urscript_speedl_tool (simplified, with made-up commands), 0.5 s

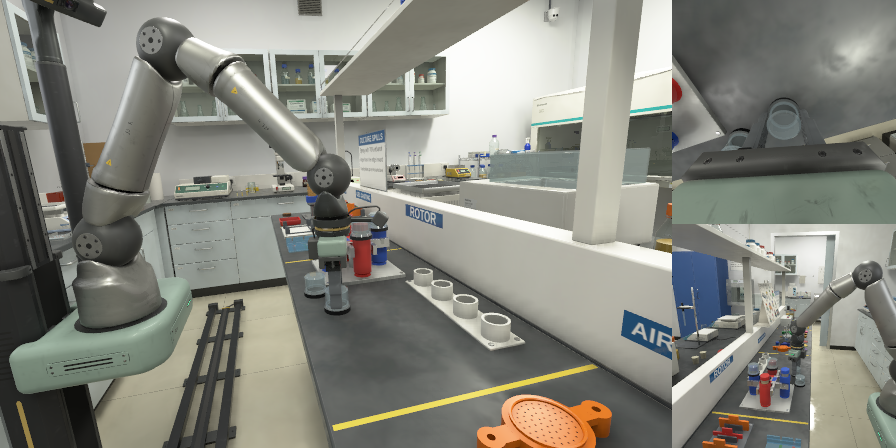R -13 255 582, 1 100 0, -4 0 -100, 43. Camera 283, -1 20 98, 100 5 0

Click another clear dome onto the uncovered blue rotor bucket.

speedl(in_tool([-0.005, -0.051, -0.144, 0.00, 0.00, -0.10]), a=5)
rq_move(189)
